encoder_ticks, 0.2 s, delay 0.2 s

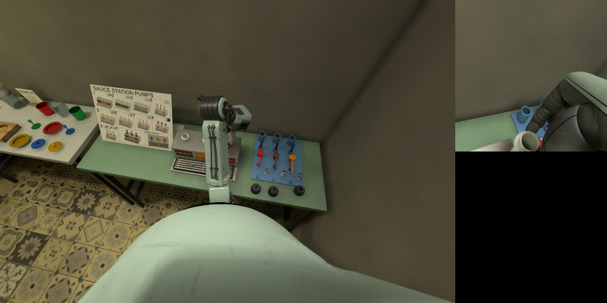R joints 4 21 120 -28 -109 47, 620 -109 248, 19 9 -98, 44 -90 0, 18, tips 19 30 148, 20 80 150, 8 54 76, -14 52 68. Torso joints 637. Base. Head -8 56. Camera 100 -10 845, 55 -8 -83, -14 -99 0
2090,2289,3413,1732,807,2584,18,19,30,148,20,80,150,8,54,76,-14,52,68,637,0,0,2048,1956,2685

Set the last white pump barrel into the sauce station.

2058,2291,3398,1719,804,2610,3,20,38,147,21,72,149,8,54,76,-14,52,68,637,0,0,2048,1956,2685
